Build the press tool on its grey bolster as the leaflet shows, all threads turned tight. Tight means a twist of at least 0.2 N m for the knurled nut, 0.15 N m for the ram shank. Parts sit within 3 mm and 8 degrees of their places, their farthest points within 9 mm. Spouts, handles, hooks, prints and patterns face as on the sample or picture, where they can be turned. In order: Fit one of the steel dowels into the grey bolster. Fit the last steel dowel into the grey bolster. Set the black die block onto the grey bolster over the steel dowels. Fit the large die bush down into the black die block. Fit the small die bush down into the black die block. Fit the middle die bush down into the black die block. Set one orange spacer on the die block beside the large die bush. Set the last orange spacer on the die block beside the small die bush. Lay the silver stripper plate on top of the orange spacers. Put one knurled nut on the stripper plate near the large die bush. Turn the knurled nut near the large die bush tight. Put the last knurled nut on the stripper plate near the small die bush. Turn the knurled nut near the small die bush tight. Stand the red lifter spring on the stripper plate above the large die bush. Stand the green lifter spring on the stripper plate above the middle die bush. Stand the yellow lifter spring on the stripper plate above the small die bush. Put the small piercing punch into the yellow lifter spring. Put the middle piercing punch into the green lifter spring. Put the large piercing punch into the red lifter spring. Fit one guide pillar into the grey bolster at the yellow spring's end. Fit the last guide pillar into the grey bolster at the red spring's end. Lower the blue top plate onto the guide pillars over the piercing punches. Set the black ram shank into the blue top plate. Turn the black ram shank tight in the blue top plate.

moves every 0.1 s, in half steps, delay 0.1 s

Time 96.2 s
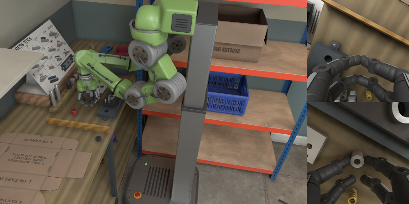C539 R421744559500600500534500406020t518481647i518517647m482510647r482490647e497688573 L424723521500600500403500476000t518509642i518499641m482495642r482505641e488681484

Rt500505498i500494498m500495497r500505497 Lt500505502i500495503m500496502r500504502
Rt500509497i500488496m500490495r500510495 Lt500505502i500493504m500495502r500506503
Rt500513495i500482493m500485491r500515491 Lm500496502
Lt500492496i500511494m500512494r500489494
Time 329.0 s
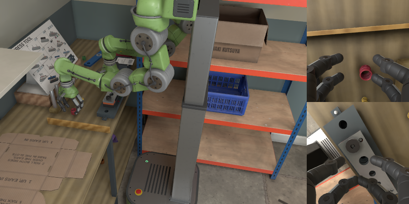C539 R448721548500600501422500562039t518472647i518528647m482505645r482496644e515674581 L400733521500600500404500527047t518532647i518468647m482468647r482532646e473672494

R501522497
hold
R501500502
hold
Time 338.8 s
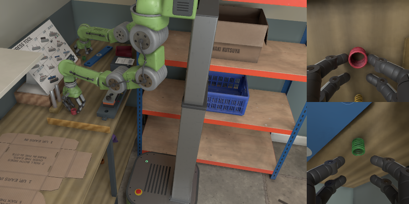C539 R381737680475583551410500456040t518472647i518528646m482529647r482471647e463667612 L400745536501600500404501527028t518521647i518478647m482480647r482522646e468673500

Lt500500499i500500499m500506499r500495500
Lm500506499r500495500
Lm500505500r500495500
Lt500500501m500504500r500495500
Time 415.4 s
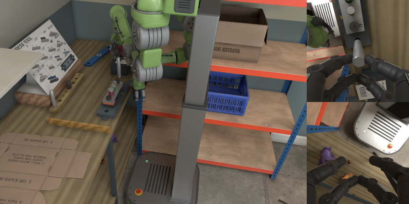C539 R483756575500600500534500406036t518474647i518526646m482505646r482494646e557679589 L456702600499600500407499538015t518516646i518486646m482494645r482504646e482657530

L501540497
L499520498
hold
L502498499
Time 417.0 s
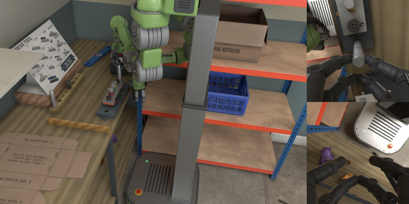C539 R482756575500600500534500406036t518474647i518526646m482505646r482494646e557679589 L456713600499600502407498537015t518516646i518486646m482494645r482504646e483664527

L502502499
L502500499
hold
hold
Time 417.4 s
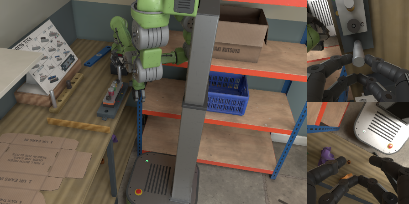C539 R482756575500600500534500406036t518474647i518526646m482505646r482494646e557679589 L456714600499600502407498537015t518516646i518486646m482494645r482504646e483665527

hold
hold
L501498497
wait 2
L501500497t500477488i500533481m500531479r500468478
Lt500468482i500543470m500541468r500459466
L501500497t500468481i500544469m500542467r500458465
Lt500468481
L501500497m500541467r500458465
hold
L501504497
L501510497
L500514496
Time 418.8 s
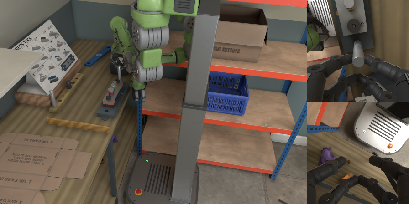C539 R483756575500600500534500406036t518474647i518526646m482505646r482494646e557679589 L456714600499600502407498537013t518515645i518486645m482495645r482504645e483665527

L500516496
hold
hold
hold
L500504496t500474486i500538476m500536474r500463472
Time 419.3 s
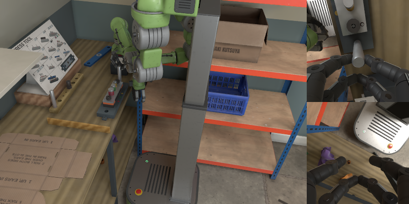C539 R483756575500600500534500406036t518474647i518526646m482505646r482494646e557679589 L456715600498600502407498537013t518515645i518486645m482495645r482504645e483665527

L500496496t500480491i500531484m500528482r500470481
L501496497t500486495i500523490m500520489r500478488
Lt500489496i500518492m500516492r500483491
Lt500491497i500515494m500513494r500486493
Lt500492497i500512495m500511495r500488494
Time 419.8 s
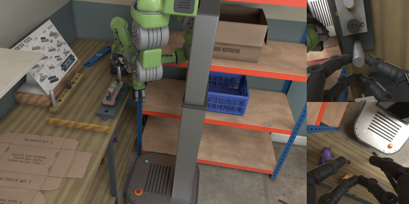C539 R482756575500600500534500406036t518474647i518526646m482505646r482494646e557679589 L456715600499600502407498537015t518517646i518486646m482494646r482504646e483665527

L501498497t500502500i500499500m500510496r500489495
Lt500502499
Lt500502499i500499499m500511495
Lt500502500i500499500
L501500497t500503500i500499499
Li500499499
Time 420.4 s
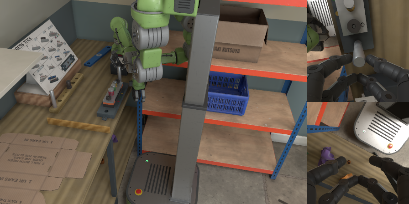C539 R482756575500600500534500406036t518474647i518526646m482505646r482494646e557679589 L456715599499600502407498537022t518521646i518483645m482493646r482505646e483665527

Lt500501500i500498499
Li500497501
Lt500500501i500496501
Lt500501501
Li500496501
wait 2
L499488498
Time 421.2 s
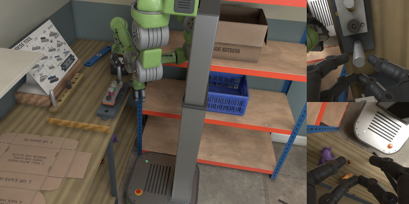C539 R482756575500600500534500406036t518474647i518526646m482505646r482494646e557679589 L456715599499600502407498537029t518523647i518478646m482493646r482505646e483665527

L499476498
L502468499
L503472496
L501482497
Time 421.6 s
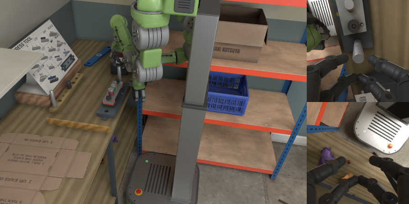C539 R482756575500600500534500406036t518474647i518526646m482505646r482494646e557679589 L456711600499600502407498537030t518523647i518477647m482493646r482505646e483664528

hold
hold
hold
Lt500494500i500505500m500503501r500499501
Lm500502501r500500501
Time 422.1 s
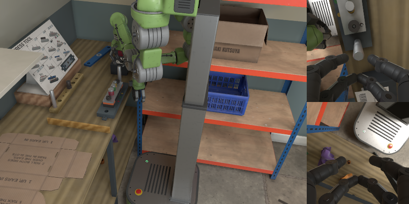C539 R482756575500600500534500406036t518474647i518526646m482505646r482494646e557679589 L456709600499600502407498537029t518523647i518477647m482493646r482505646e483662528

Lt500494500i500505500
L500500500t500494500i500505500m500502499r500498499
L500500500499500498500t500494500i500505500
Lt500494500i500505500
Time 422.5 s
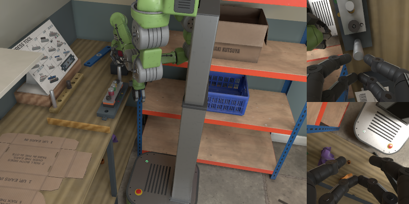C539 R483756575500600500534500406036t518474647i518526646m482505646r482494646e557679589 L456709600499600502407498537017t518515647i518483647m482493648r482507648e483662528

L499500498497500499500t500494500i500505500m500503499r500497499
Lt500494500i500505500
Lt500494500i500505500
L502500499i500505500
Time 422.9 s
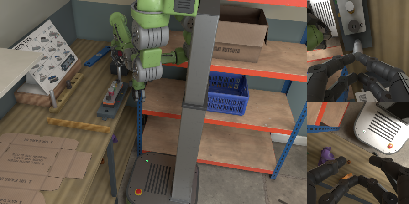C539 R482756575500600500534500406036t518474647i518526646m482505646r482494646e557679589 L455709600500600500407500537002t518507647i518489647m482493647r482507648e482662529

L502504499i500505500
L501508497t500497498i500504498m500506497r500494497
L501506497t500490495i500513494m500515493r500485493
Lt500480489i500527484m500529483r500471482
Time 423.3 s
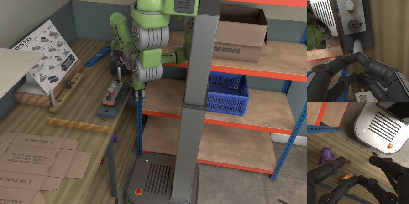C539 R483756575500600500534500406036t518474647i518526646m482505646r482494646e557679589 L455710600500600500407500537000t518505647i518492647m482494647r482507648e482662529

Lt500467475i500544463m500546461r500454460
Lt500470478i500542467m500543465r500456464
hold
Lt500470477i500543465m500544462r500455461
L501504497
L500510496499500498500
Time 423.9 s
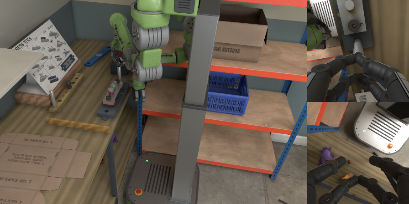C539 R483756575500600500534500406036t518474647i518526646m482505646r482494646e557679589 L456710600500600500407500537000t518502645i518493646m482496646r482505647e482662529

L499518494
L499524494
L501528493i500543466
L501526493
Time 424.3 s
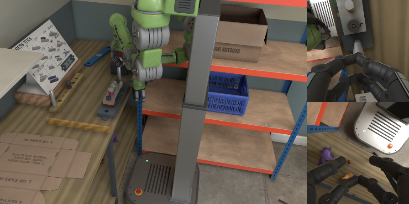C539 R483756575500600500534500406036t518474647i518526646m482505646r482494646e557679589 L455711600500600500407500537000t518502645i518493645m482496646r482505647e482663529

hold
hold
L502518495
hold
L501524493
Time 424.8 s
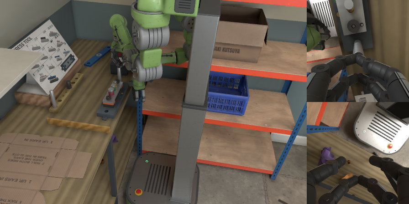C539 R483756575500600500534500406036t518474647i518526646m482505646r482494646e557679589 L455712600500600500407500537000t518502645i518493645m482496646r482505647e482663529

L501530493
L501532493
L501528493
L500528491t500470478
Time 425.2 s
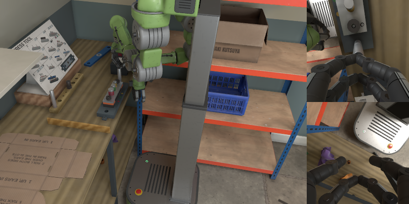C539 R483756575500600500534500406036t518474647i518526646m482505646r482494646e557679589 L456713600500600500407500537000t518502645i518493645m482496646r482505647e482664529

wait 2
L501520493
L501510493
L500496496
L499482498
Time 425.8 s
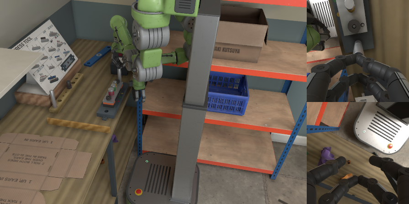C539 R483756575500600500534500406036t518474647i518526646m482505646r482494646e557679589 L456713600500600499407500537000t518502645i518493645m482496646r482505647e482663529

L500472500503500501500
L501474497m500544463
L503486496
L501494497
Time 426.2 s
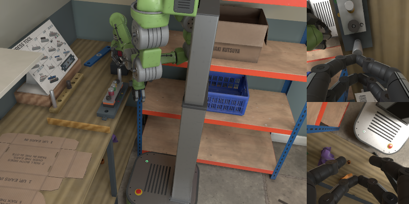C539 R482756575500600500534500406036t518474647i518526646m482505646r482494646e557679589 L455709600500600500407500537000t518502645i518493645m482496646r482505647e482662529

hold
hold
Lt500473480i500540469m500541466r500458465
Lt500479485i500533477m500534475r500465474
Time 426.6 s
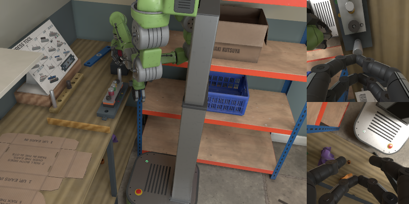C539 R482756575500600500534500406036t518474647i518526646m482505646r482494646e557679589 L455708600500600500407500537000t518502645i518493645m482496646r482505647e482661529

Lt500485490i500525485m500525483r500473482
Lt500491494i500515492m500516490r500482489
Lt500498498i500505498m500506496r500492496
Lt500501500i500500499m500502499r500497498
L500500496t500501499i500499499m500502498r500498498
L490498489t500506501i500494501m500496500r500504500
L474498479498498501500t500517501i500485502m500484501r500516501
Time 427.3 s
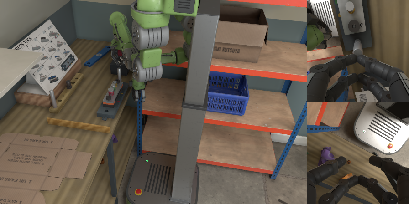C539 R482756575500600500534500406036t518474647i518526646m482505646r482494646e557679589 L455709600500600500407500537000t518505645i518492645m482494646r482507646e482662529

L451496464496496500500t500523501i500480502m500476501r500523501
L433496450496496500500
L423494442494494501500m500489500
L416494439494494501500t500502501i500497500m500497500r500504500
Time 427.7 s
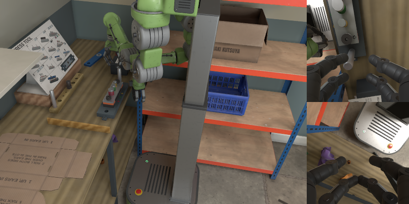C539 R483756575500600500534500406036t518474647i518526646m482505646r482494646e557679589 L444708591500600498406501535039t518528646i518473647m482472647r482527647e477660525

L414494438495494503500t500499501r500500499
L416494437493494504500t500499500i500501499m500501500
L416492437493494504500r500499500
L414494438495494503500t500499500m500501500r500499500
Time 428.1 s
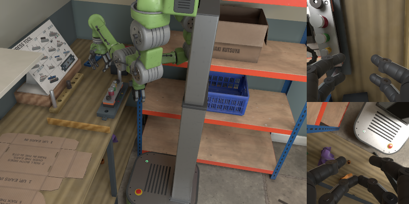C539 R482756575500600500534500406036t518474647i518526646m482505646r482494646e557679589 L425706578499600493405501530040t518528647i518472647m482471647r482529646e470658521

L414494438495494503500m500501500
L416494437493494504500
L416492439493494504500i500501500m500501500r500499500
L414492438493492504500m500501500
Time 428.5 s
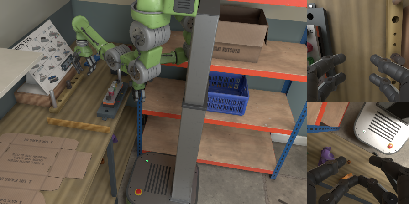C539 R482756575500600500534500406036t518474647i518526646m482505646r482494646e557679589 L406706565498599488403501526039t518527647i518472646m482472647r482528647e461655519

L416494437495492503500
L416494439495494503500
L416492439493494504500
L419494439494494505500
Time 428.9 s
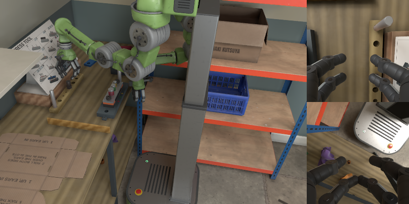C539 R482756575500600500534500406036t518474647i518526646m482505646r482494646e557679589 L390705553498599485402502521038t518527647i518473646m482473647r482527647e453652518

L430512448495496504500
L448532461497496504500
L472540478
L491534491
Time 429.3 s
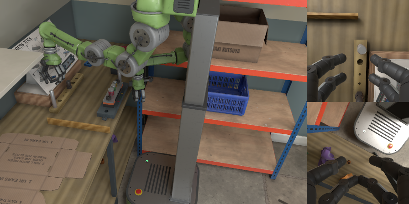C539 R482756575500600500534500406036t518474647i518526646m482505646r482494646e557679589 L374708542497598480401501517038t518527647i518473646m482473647r482527647e442650516

L502520499
hold
hold
hold
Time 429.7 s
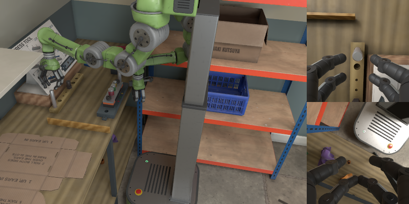C539 R482756575500600500534500406036t518474647i518526646m482505646r482494646e557679589 L373712542497598480401500517038t518527647i518473646m482473647r482527647e443652516

hold
hold
hold
L503514496t500494500i500504500m500505500r500495500
L502528495
